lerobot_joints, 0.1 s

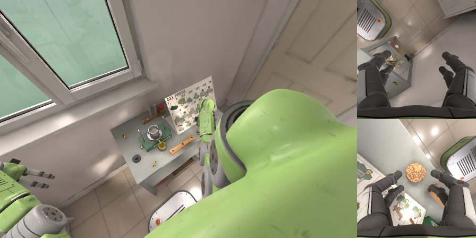R joints 43 -7 46 54 143 113 -40, 390 -481 49, 0 1 -100, -77 64 1, 59, tips 19 -37 146, 18 38 146, -18 37 146, -18 -38 146. L joints 20 16 55 45 115 153 -39, 558 373 258, 0 0 -100, 69 73 0, 107, tips 18 62 147, 18 -61 147, -18 -62 147, -18 62 146. Torso joints 773. Base. Camera 92 -46 851, 47 -36 -81, -61 -79 0
{"right_j1.pos": 42.7, "right_j2.pos": -6.9, "right_j3.pos": 45.8, "right_j4.pos": 53.5, "right_j5.pos": 143.1, "right_j6.pos": 113.3, "right_j7.pos": -40.0, "right_grip.pos": 47, "right_thumb_x.pos": 18.5, "right_thumb_y.pos": -37.5, "right_thumb_z.pos": 146.4, "right_index_x.pos": 18.4, "right_index_y.pos": 37.7, "right_index_z.pos": 146.2, "right_middle_x.pos": -18.4, "right_middle_y.pos": 37.3, "right_middle_z.pos": 146.1, "right_ring_x.pos": -18.4, "right_ring_y.pos": -37.9, "right_ring_z.pos": 146.1, "left_j1.pos": 20.4, "left_j2.pos": 15.6, "left_j3.pos": 54.6, "left_j4.pos": 44.8, "left_j5.pos": 115.3, "left_j6.pos": 153.5, "left_j7.pos": -38.6, "left_grip.pos": 85, "left_thumb_x.pos": 18.3, "left_thumb_y.pos": 61.7, "left_thumb_z.pos": 146.8, "left_index_x.pos": 18.4, "left_index_y.pos": -61.4, "left_index_z.pos": 146.9, "left_middle_x.pos": -18.4, "left_middle_y.pos": -61.9, "left_middle_z.pos": 146.7, "left_ring_x.pos": -18.4, "left_ring_y.pos": 62.0, "left_ring_z.pos": 146.2, "t1.pos": 773.5, "forward.pos": 0.0, "left.pos": 0.0, "turn_left.pos": 0.0}

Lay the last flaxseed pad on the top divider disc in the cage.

{"right_j1.pos": 43.1, "right_j2.pos": -6.6, "right_j3.pos": 45.2, "right_j4.pos": 53.4, "right_j5.pos": 143.4, "right_j6.pos": 112.0, "right_j7.pos": -40.0, "right_grip.pos": 47, "right_thumb_x.pos": 18.5, "right_thumb_y.pos": -37.7, "right_thumb_z.pos": 146.4, "right_index_x.pos": 18.4, "right_index_y.pos": 38.0, "right_index_z.pos": 146.2, "right_middle_x.pos": -18.4, "right_middle_y.pos": 37.7, "right_middle_z.pos": 146.1, "right_ring_x.pos": -18.4, "right_ring_y.pos": -38.2, "right_ring_z.pos": 146.1, "left_j1.pos": 20.4, "left_j2.pos": 15.6, "left_j3.pos": 54.6, "left_j4.pos": 44.8, "left_j5.pos": 115.3, "left_j6.pos": 153.5, "left_j7.pos": -38.6, "left_grip.pos": 86, "left_thumb_x.pos": 18.1, "left_thumb_y.pos": 62.5, "left_thumb_z.pos": 147.0, "left_index_x.pos": 18.4, "left_index_y.pos": -61.5, "left_index_z.pos": 146.8, "left_middle_x.pos": -18.4, "left_middle_y.pos": -62.2, "left_middle_z.pos": 146.7, "left_ring_x.pos": -18.4, "left_ring_y.pos": 61.6, "left_ring_z.pos": 146.2, "t1.pos": 773.5, "forward.pos": 0.0, "left.pos": -0.1, "turn_left.pos": 0.0}
